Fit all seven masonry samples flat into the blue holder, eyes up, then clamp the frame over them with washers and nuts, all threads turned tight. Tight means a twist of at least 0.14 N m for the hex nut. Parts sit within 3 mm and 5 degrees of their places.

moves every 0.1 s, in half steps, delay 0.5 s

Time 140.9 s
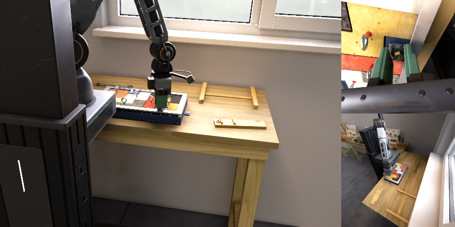C525 R492615511499600500530500404021e459489494

R500500500502386499500
R500498500502386499500
R500498500499386498500
R500500500499386498500
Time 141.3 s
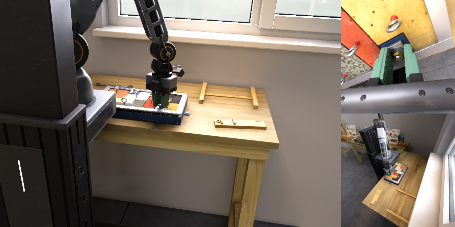C525 R492615511499600500592501460021e459489494

R500500500500390500500
R500500500500408500500
R500500500500432500500
R500500500500462500500
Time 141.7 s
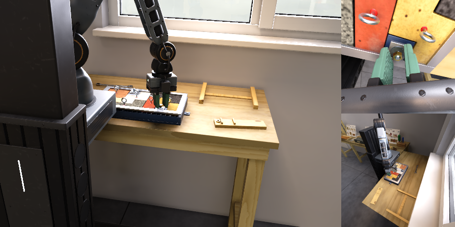C525 R492615511499600500590500544021e459489494

hold
hold
R500500500500500500479
hold
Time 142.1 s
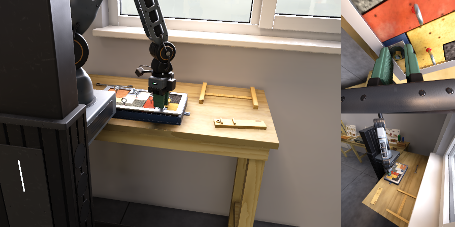C525 R492615511500600500535500594021e459489494

hold
hold
hold
hold
R500500500500506500500
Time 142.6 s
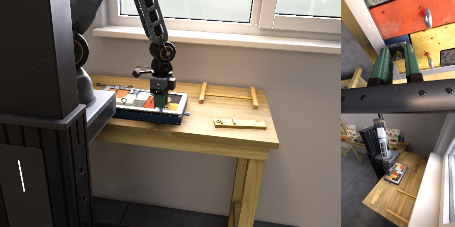C525 R492615511500600500525500597021e459489494

R500500500500528500500
R500500500500554500500
R501500502500582500500
R501500502500602500500
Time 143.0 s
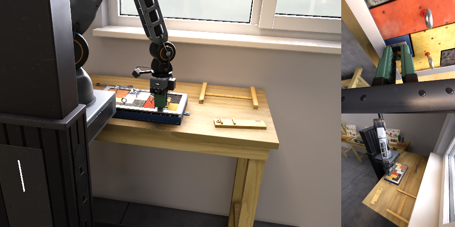C525 R492615511500600500525500597012e459489494

R501500502500612500500
R501500502500614500500
R501500502500614500500
R501500502500612500500
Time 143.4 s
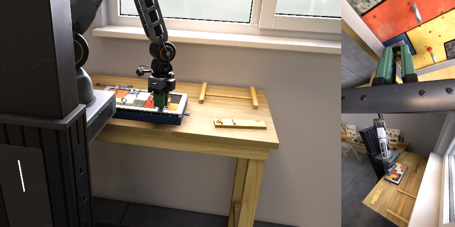C525 R492615511500600500552500585012e459489494

R501500502500614500500
R502500501500614500500
R502500501500614500500
R502500501500614500500
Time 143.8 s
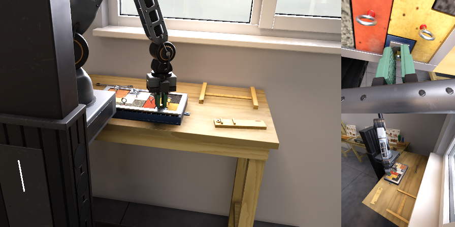C525 R492615510500600500598501518012e459489494

R502500501500614500500
R502500501502614499500
R502500501502614499500
R502500501500614500500
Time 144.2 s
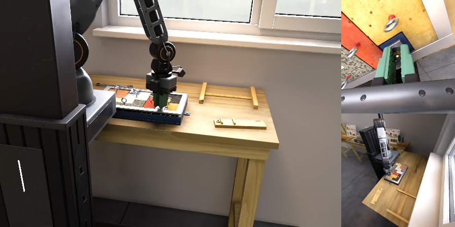C525 R492615511499600500578500437012e459489494

R502500501500614500500
R502500501500612500500
R502500499500614500500
R502500499500614500500
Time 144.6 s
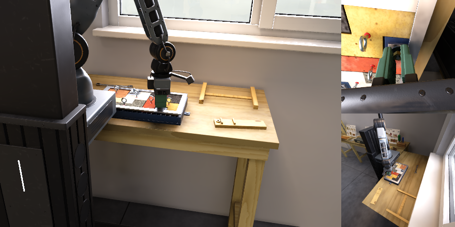C525 R492615511499600500502500400012e459489494

R502500499500614500500
R502500499500614500500
R502500499500614500500
R502500499500610500500
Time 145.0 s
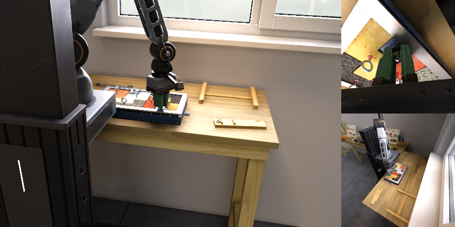C525 R492615511499600500426499433012e459489494

R502500499498592501500
R500500500498570501510
R500500500500538500509
hold
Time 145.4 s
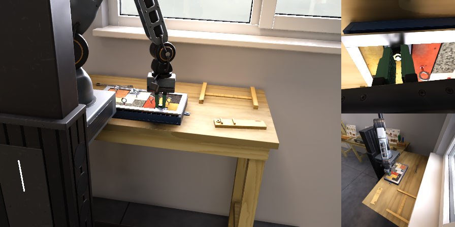C525 R492615511499600501401499513012e459489494

hold
hold
R500500500500500500500
R500500500500496500500
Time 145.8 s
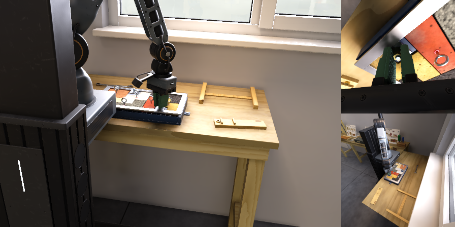C525 R492615511499600500427499568012e459489494

R500500500500474500500
R500500500500446500500
R500500500500418500500
R500500500499398498500
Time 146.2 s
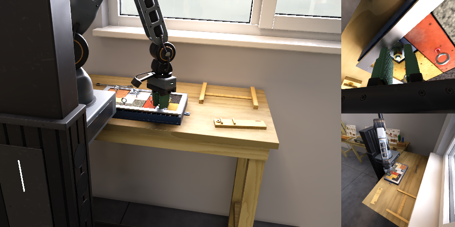C525 R492615511499600501428499570021e459489494

R500500500499388498500
R500500500500386500500
R500500500500386500500
R500500500500386500500
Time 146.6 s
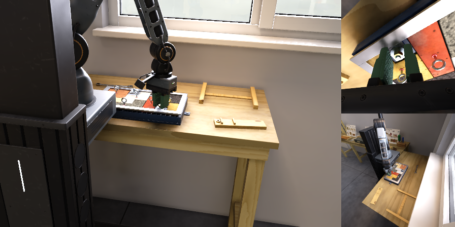C525 R492615511499600501411499546021e459489494

R500500500500386500500
R500500500500386500500
R500500500500386500500
R500500500500386500500
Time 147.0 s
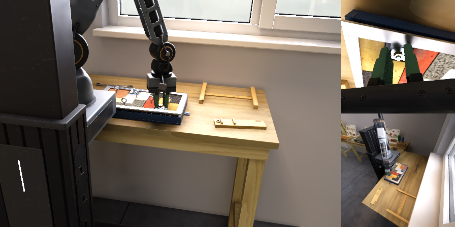C525 R492615511500600500406500465021e459489494

R500500500500386500500
R500500500500386500500
R500500500500386500500
R500500500500386500500
